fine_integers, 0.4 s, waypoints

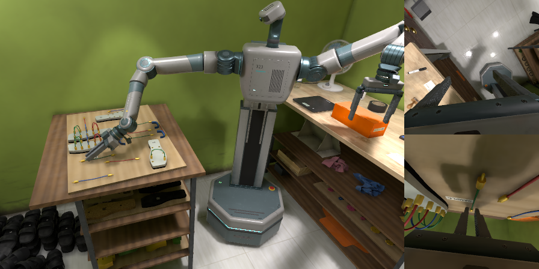R 516 -873 38, 43 -70 -58, 85 52 0, 18. L 473 380 370, 0 0 -100, 0 -100 0, 128. Base. Camera 1527 -204 833, -86 -9 -51, -12 99 4
51562,-87317,3771,10939,19591,-5692,1771,47309,37970,37012,-31410,-15,32,12800,0,0,0

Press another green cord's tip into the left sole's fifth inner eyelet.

52058,-88061,3171,10935,19570,-5704,1771,47110,37945,37012,-31421,-17,10,12800,-7,20,7
